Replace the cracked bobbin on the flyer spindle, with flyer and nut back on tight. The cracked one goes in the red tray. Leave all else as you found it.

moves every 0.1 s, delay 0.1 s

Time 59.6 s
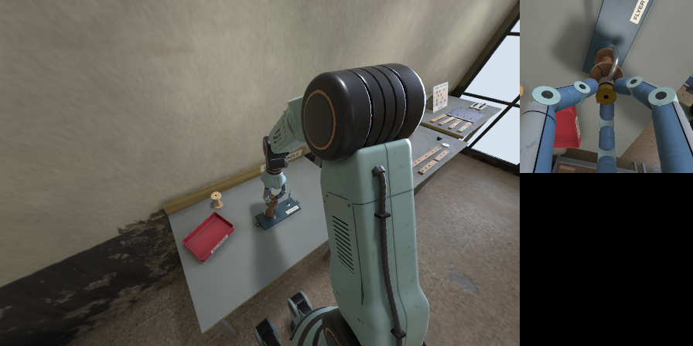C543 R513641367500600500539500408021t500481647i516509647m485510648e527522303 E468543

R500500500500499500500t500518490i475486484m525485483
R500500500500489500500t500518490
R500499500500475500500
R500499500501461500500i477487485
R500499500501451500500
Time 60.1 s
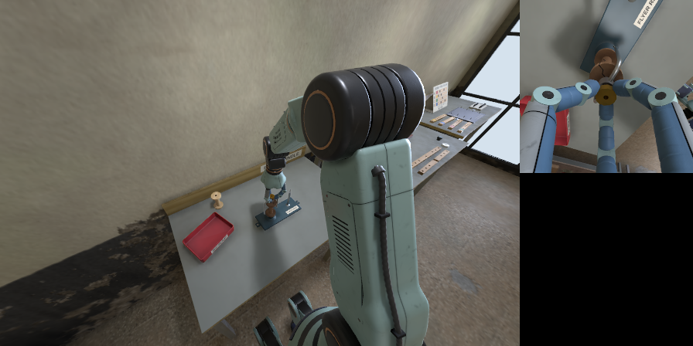C543 R513641367500600500555500417017t500483646i514508646m486508646e527522303 E468543

R499499500500446500500
R499499500500444499500
R500499500501445500500
R500499500500446500500
R500499500500445500500
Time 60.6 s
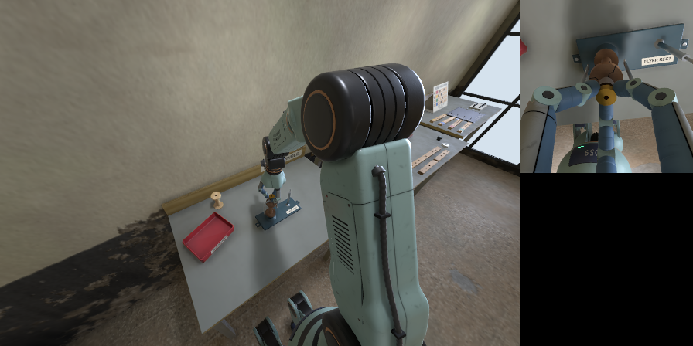C543 R513641367500600500600500500017t500483646i514509646m485508646e527522302 E468543

R500499500500445500500
R500498500501445500500
R500499500501444500500
R500499500500445500500i479485485m525488484
R500498500500444499500
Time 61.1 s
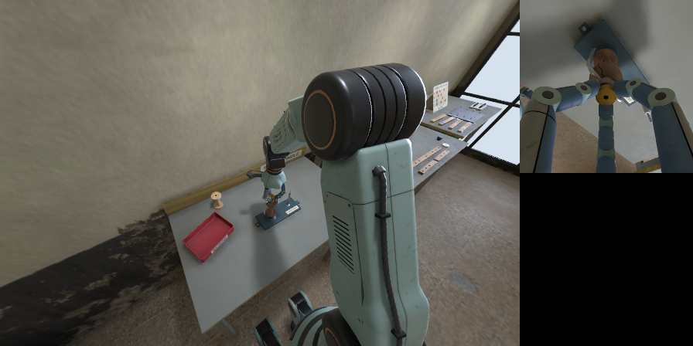C543 R513641367500600500551500586017t500483646i514509646m485508646e527522302 E468543

R500498500501445499500
R500498500501446500500
R500498500500444500500
R500498500500444500500
R500498500500445499500
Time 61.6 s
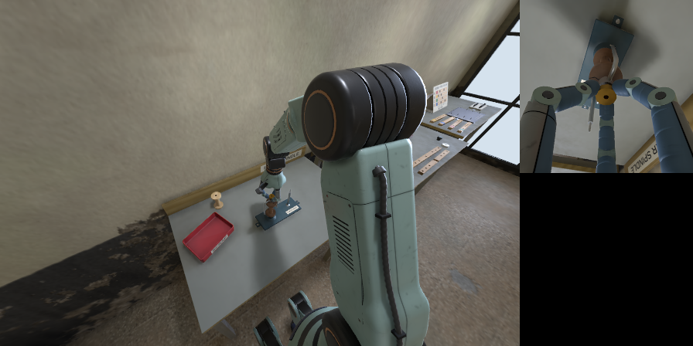C543 R513641367500600500451500587017t500483646i515508646m486509646e527522302 E468543

R500498500500444499500
R500498500500444500500i477487485
R500498500501445500500
R500500500501445500500
R500500500500445499500
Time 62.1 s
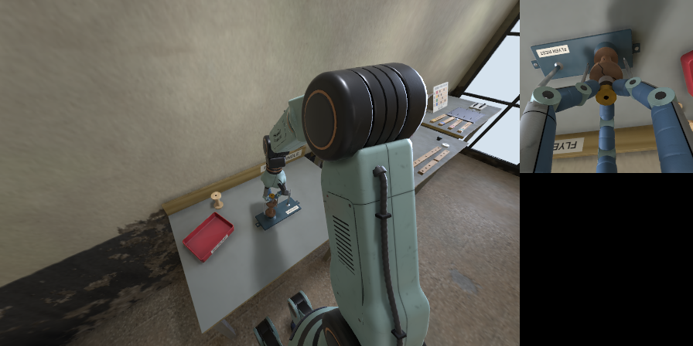C543 R513640367500600500400500502017t500483646i515508646m486509646e527522302 E468543

R500500500500444499500
R500500500500444500500
R500500500500444500500
R500500500501445500500
R500500500501453500500
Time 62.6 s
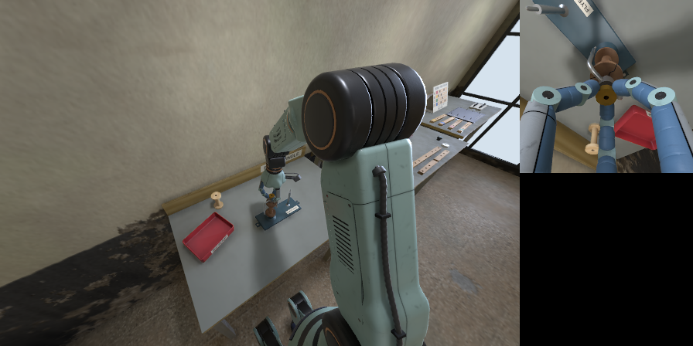C543 R513640367500600500448500415017t500483646i514508646m486509646e527522302 E468543

R500499500501461500500
R500499500500476500500
hold
Rt500513494i482490490m519489489
Rt500511495i484492491m517490490
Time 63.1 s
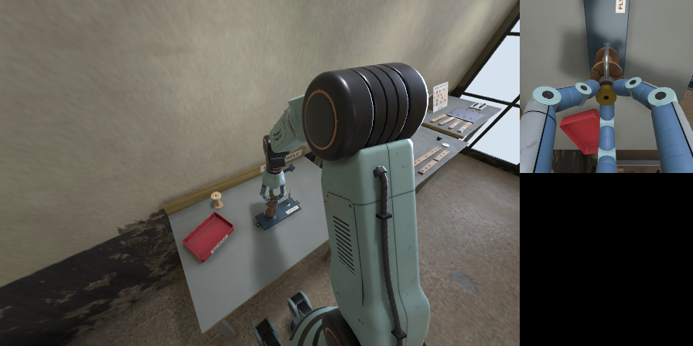C543 R513640367500600500503500400017t500483646i514508646m486509646e527522302 E468543

hold
R500493500
R501485498501501500500
R506485491502506501500
R511491483503513502500
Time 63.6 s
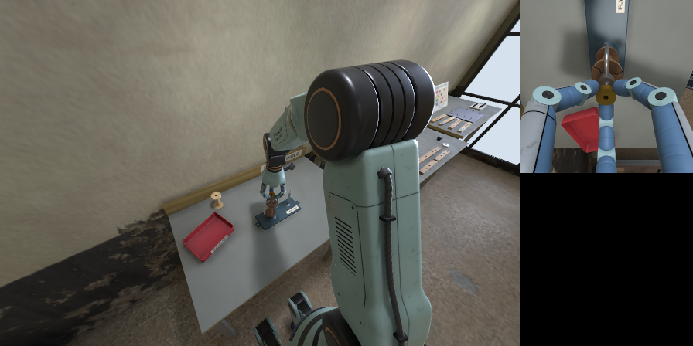C543 R513637367499600501502501400018t500483646i514508646m486508646e528521300 E468543

R513496479505516503500
R513500478505517503500
R514502478505517503500
R514502478505517503500
R514503479504518503500
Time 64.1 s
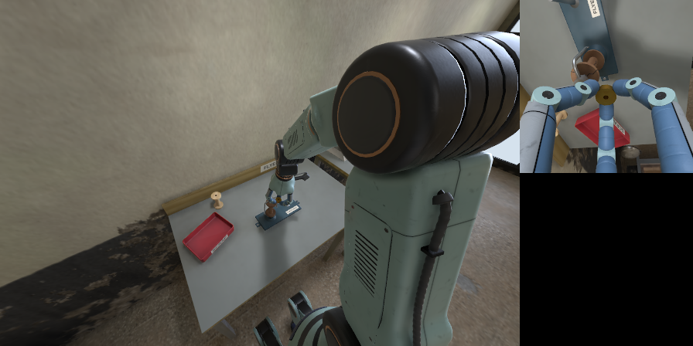C543 R519635357496599510473509404018t500483646i514508646m486508646e532514287 E468543

R512505480503518503500
R511508482502518502500
R510510484502518502500
R508512486501517502500
R507515488499518501500
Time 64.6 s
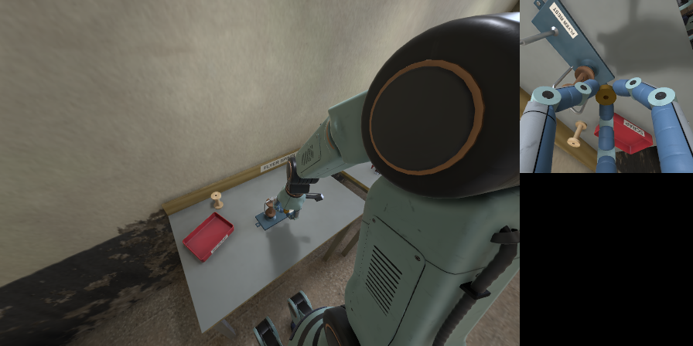C543 R525639346496598518442512419018t500483646i514508646m486508646e534511279 E468543

R506517492498518501500t500512494i484491491m518492490
R504520494497518501500
R503523495496518501500
R501525498495517501500
R500525500495517501500
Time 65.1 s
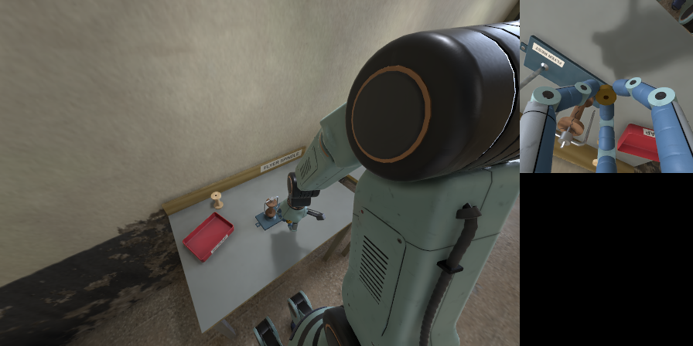C543 R528649341499599515418508443018t500483646i515508646m486509646e533514286 E468543

R500527501494518501500
R500527501494517501500m517491490
R500528500494517501500
R500531500495515501500
R500535500496512501500
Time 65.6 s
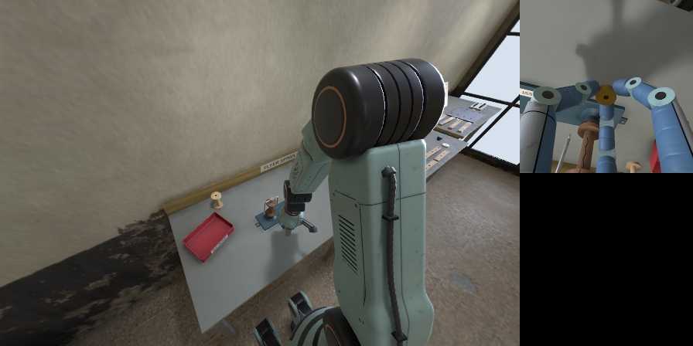C543 R528664341501600504404502473018t500483646i515508646m486509646e530522303 E468543

R500532501498508501500t500513493i483490490m518491489
R500523501t500515492i481489488m521489487
R500512499500500500500t500517491i478488486m523488485
R500504499i477487485m524487484
R500500500t500517491
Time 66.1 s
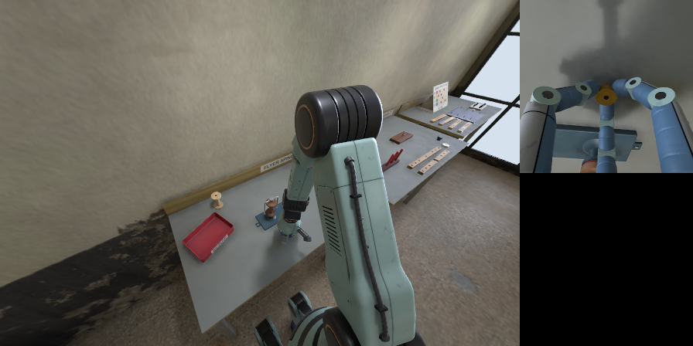C543 R528678341500600500401500484018t500483646i515508646m486509646e528532316 E468543

hold
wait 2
R500501500
R500503500
R500505500
R500505500
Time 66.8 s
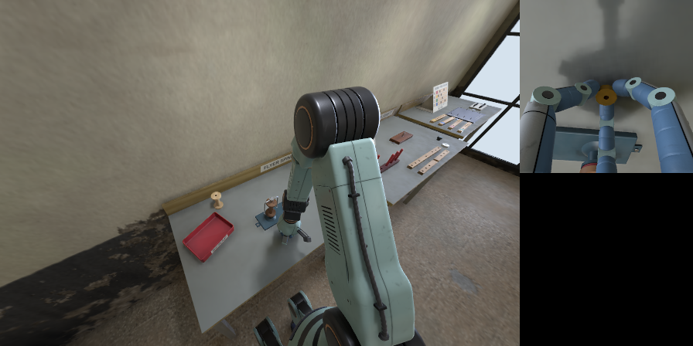C543 R528679341500600500401500484017t500483646i514508646m486509646e528532316 E468543

R500505500
R500500500
hold
hold
hold
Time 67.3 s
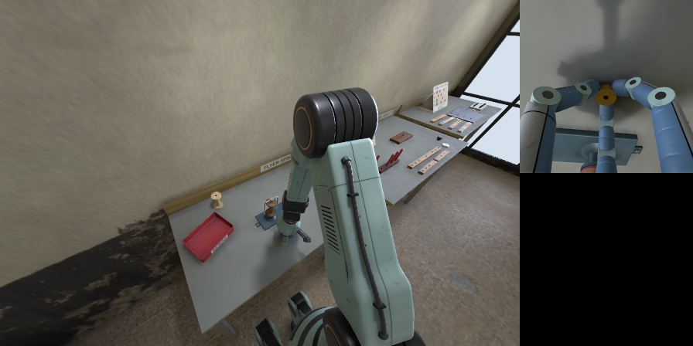C543 R528679341500600500401500484017t500483646i514508646m486509646e528533317 E468543

Ri477488486m523488486
hold
Rt500511495i486492492m515492492
Rt500502499i497498499m503498499
Rt500498500i501500500m499501500
Rt500496500i503502500m497502500
